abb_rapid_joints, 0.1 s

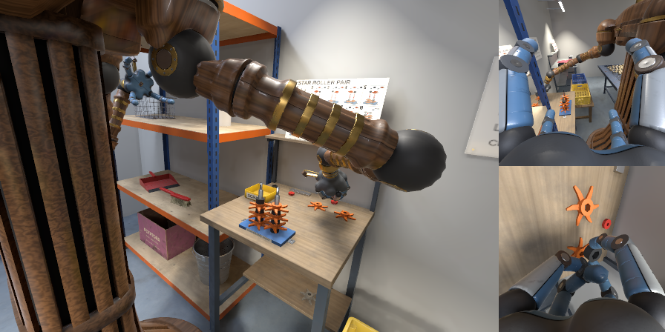R joints 68 71 -107 107 41 -55 93, 756 -347 88, 57 5 -82, 65 -64 41, 0, tips 0 23 145, 33 0 180, 0 33 180, 27 1 109. L joints 89 30 -38 134 151 -97 106, 300 303 550, -6 -100 5, -74 7 67, 195, tips 0 110 179, 110 0 179, 0 -110 179, -110 0 179. Torso joints 401. Base. Camera -200 -653 495, 74 61 -28, 65 -76 4
T_ROB_R: MoveAbsJ [68.0,71.4,-106.6,107.4,41.0,-54.8,93.1], vmax, fine, tool0;
T_ROB_R: g_MoveTo 0.0;
T_ROB_R: Set_thumb [0.0,22.8,144.7];
T_ROB_R: Set_index [32.6,0.0,179.6];
T_ROB_R: Set_middle [-0.2,33.3,180.1];
T_ROB_R: Set_ring [27.5,0.9,108.8];
T_ROB_L: MoveAbsJ [89.4,30.2,-38.3,133.9,150.8,-96.9,105.9], vmax, fine, tool0;
T_ROB_L: g_MoveTo 195.4;
T_ROB_L: Set_thumb [0.0,109.7,178.8];
T_ROB_L: Set_index [109.8,0.0,178.8];
T_ROB_L: Set_middle [0.0,-109.7,178.9];
T_ROB_L: Set_ring [-109.8,0.0,178.8];
Set_torso [400.7];
Set_base [0.0,0.0,0.0];

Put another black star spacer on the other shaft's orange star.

T_ROB_R: MoveAbsJ [72.4,76.0,-109.1,113.3,47.9,-49.8,83.9], vmax, fine, tool0;
T_ROB_R: Set_thumb [0.0,25.8,140.5];
T_ROB_R: Set_index [27.3,5.7,177.7];
T_ROB_R: Set_middle [4.6,25.6,177.3];
T_ROB_R: Set_ring [26.3,0.0,113.2];
T_ROB_L: MoveAbsJ [89.4,30.1,-38.3,133.8,150.7,-97.0,105.9], vmax, fine, tool0;
Set_torso [401.6];
Set_base [-0.2,0.1,0.0];
